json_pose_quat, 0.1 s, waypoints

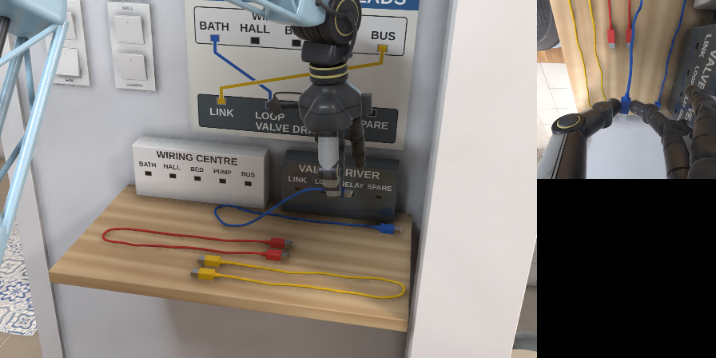R 731 -274 143, 0 -10 -99, 100 0 0, 11, tips 0 -20 176, 30 95 176, 0 14 178, -30 96 176. Camera -243 -392 626, 87 21 -44, 24 -97 1
{"arm": {"position": [0.731, -0.274, 0.143], "rotation": [0.038, 0.705, 0.707, -0.035], "gripper": 0.011, "thumb": [0.000, -0.020, 0.176], "index": [0.030, 0.095, 0.176], "middle": [0.000, 0.014, 0.178], "ring": [-0.030, 0.096, 0.176]}}

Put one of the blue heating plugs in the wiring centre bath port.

{"arm": {"position": [0.735, -0.225, 0.143], "rotation": [0.040, 0.652, 0.756, -0.032], "gripper": 0.000, "thumb": [0.000, -0.010, 0.172], "index": [0.030, 0.096, 0.176], "middle": [0.000, 0.000, 0.172]}}
